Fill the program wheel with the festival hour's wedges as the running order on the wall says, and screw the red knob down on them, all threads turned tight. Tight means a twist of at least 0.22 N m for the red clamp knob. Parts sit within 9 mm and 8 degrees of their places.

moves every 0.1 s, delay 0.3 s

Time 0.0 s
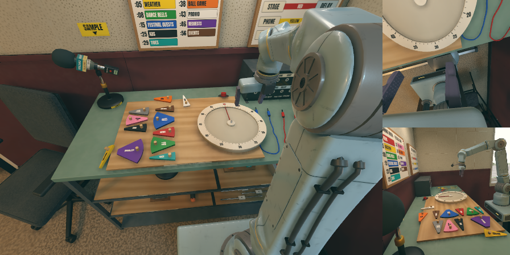C544 R559582366509599509599491504072e539516284

hold
R500498500
R500492500e500492500
R500485500e500484500
R500479500e500479500
R500475500e500479499
R500475500e500479499
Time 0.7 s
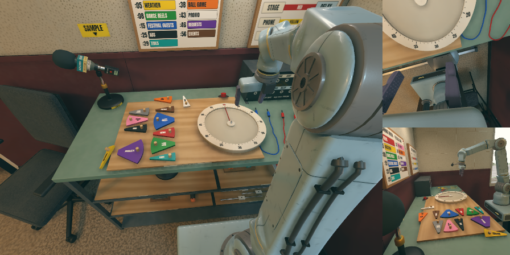C544 R559582366509599509599490504072e539517284

R500478500e500479500
R500479500e500479500
R500480500e500479500
R500480500e500479500
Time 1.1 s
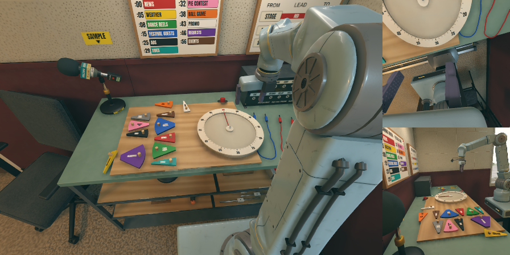C544 R559580366509599510599490504072e539515283

R500480500e500479500
R500479500e500479500
R500480500e500479500
R500484500e500479501
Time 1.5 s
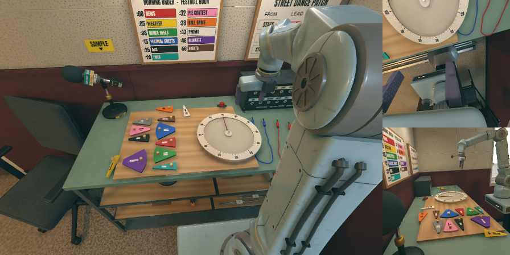C544 R559580366509599509599490504072e539515283

R500491500e499485501
hold
hold
hold
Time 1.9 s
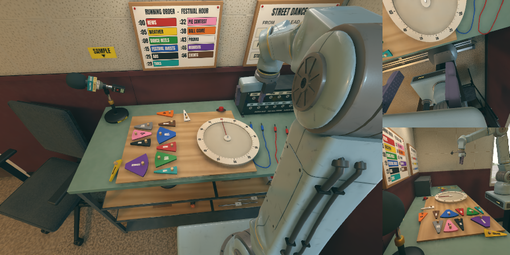C544 R559582366509599509599491504072e539516284

hold
hold
R500500500
R498501501500499500500
R495503504501498501500
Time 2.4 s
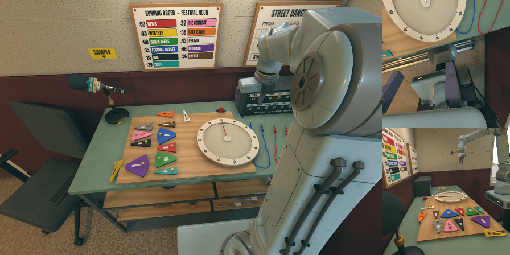C544 R559582366509599509599491504072e539516284

R491504507502497502500
R487506509502496502500
R483508511503495502500
R479510514504494503500
R475511516504493504500
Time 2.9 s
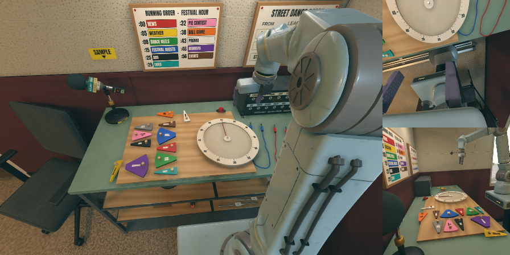C544 R556584369507599512599492507072e538516285

R472513517505492505500
R468515518506491505500
R466516518506491505500
R462517520507491506500
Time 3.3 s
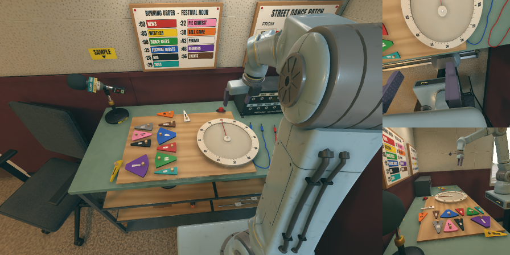C544 R547588375501598517599496517072e536517289

R460518520508492507500
R459518519508493507500
R457519518508493507500
R455520518508493507500
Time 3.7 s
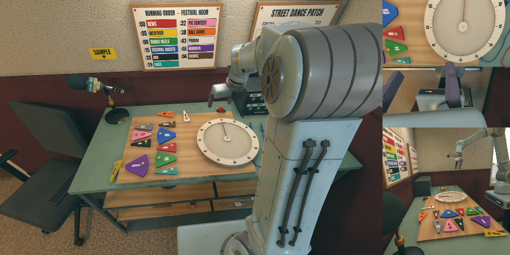C544 R531595383490596526596502529072e533519294

R456520516509495507500
R456521515509496507500
R458521512508497507500
R459523511508499506500
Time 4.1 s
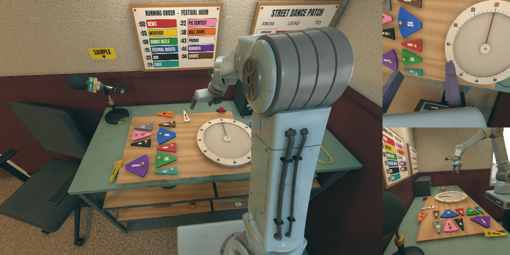C544 R510605392476590537591508540072e528522302

R462523509508501505500
R465524506507502504500
R469526504506503503500
R472527501505504501500
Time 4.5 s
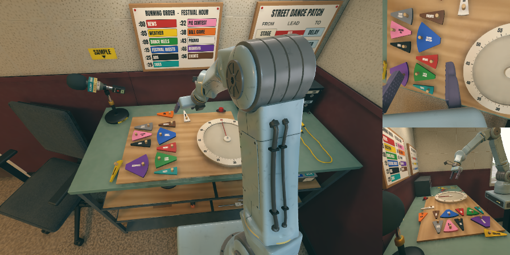C544 R492615397468582547590511543072e524526309

R477527498504506500500
R480527495502507499500
R485525495501508498500e492512514
R487523494501510498500e497512516
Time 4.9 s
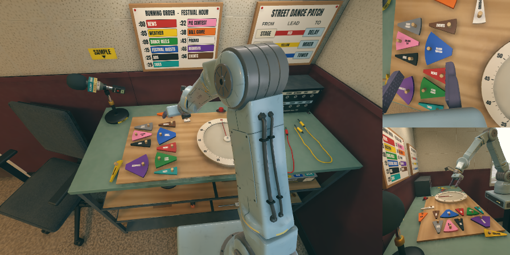C544 R481625398469578554592510539072e521531317

R492522494500513498500e499512516
R494518494498514499500e499511514
R497513495498514501500e500509512
R500510495497515501500e502509512
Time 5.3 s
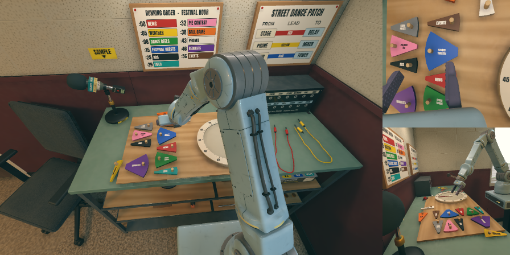C544 R475636396479578559596506526072e518536323

R500509495496516501500e503509512
R501508494496516501500e503508511
R502507492496515501500e503508510
R502506490495514500500e504507509
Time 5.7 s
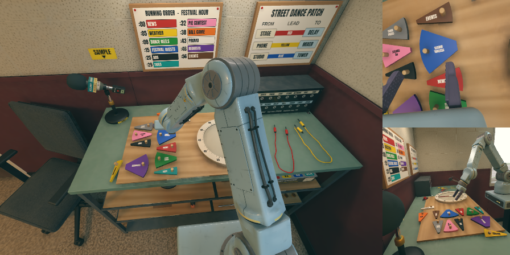C544 R474641394492580559600507504072e519540328

R502506489494513499500e504507509
R502505489494512499500e504507508
R502504489495510499500e504506507
R502503489495509499500e504505506
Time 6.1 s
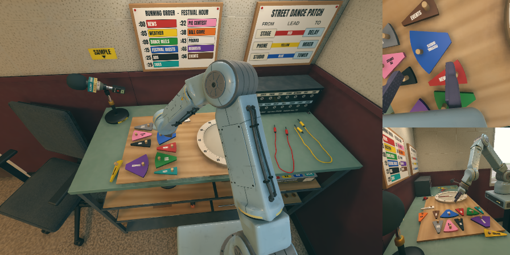C544 R475644390504584554598507481072e520543332

R502502489495508499500e504504505
R501502491495506499500e503504505
R501502492496505499500e503504504
R501501493497504499500e502503503
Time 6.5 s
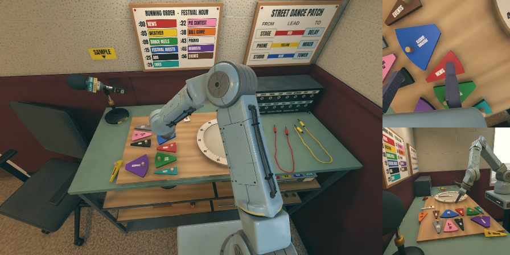C544 R475645385513588546594504466072e522546335

R500501494497503500500e502502502
R500500497498502500500e501501502
R500500499
R500500499
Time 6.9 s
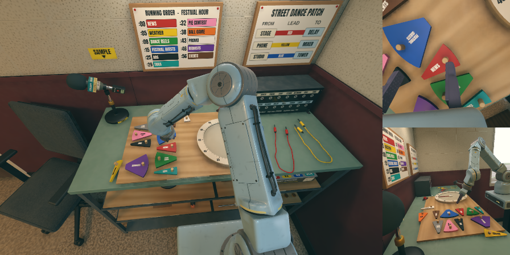C544 R476646382517590540591501460072e523547336

hold
hold
R500500501500500500460
R501503502500500500460
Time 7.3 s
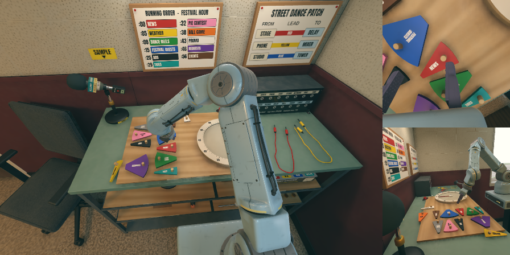C544 R476646381518590539591500458072e523547337

R501515503500500500460
R501527503
R500531502
R500528500e494518513
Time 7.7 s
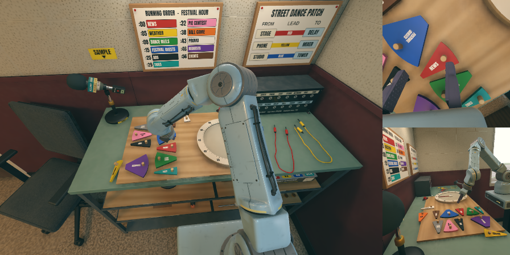C544 R476647382518590539591500458051e522549338

R499522500
R499516501
R498510501
R498506501500500500471
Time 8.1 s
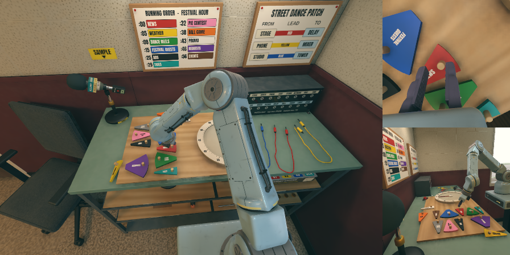C544 R476660382518590539591500458029e520556343

R498503501
R499501500
hold
hold
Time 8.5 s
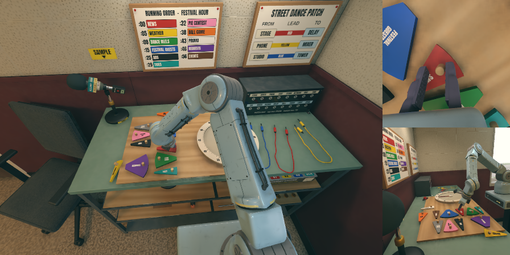C544 R475664383518591539591500458020e518558344

hold
R500499500
R500492500
R501483500
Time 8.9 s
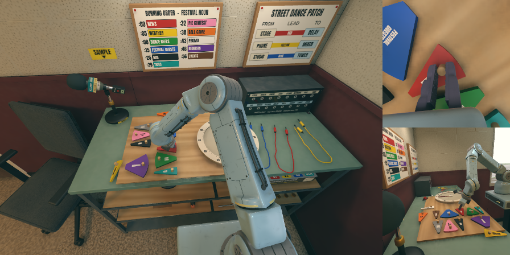C544 R475664383518590539591500458012e518558344

R504476502500499500500
R510472505500496500500e520483492
R526475514500488500500e538484495
R543479522500480500500e554486496
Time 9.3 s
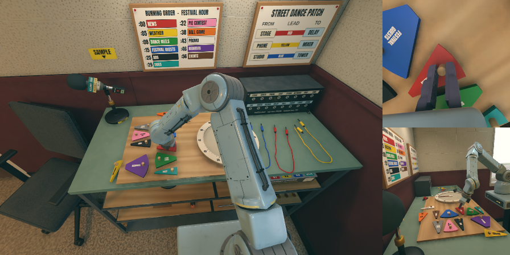C544 R476659383518590539591500459012e520554342

R553485527500476500500e564491497
R557489529500475501500e568497497
R555493528500475501500e566504497
R552495526500476500500e563510497
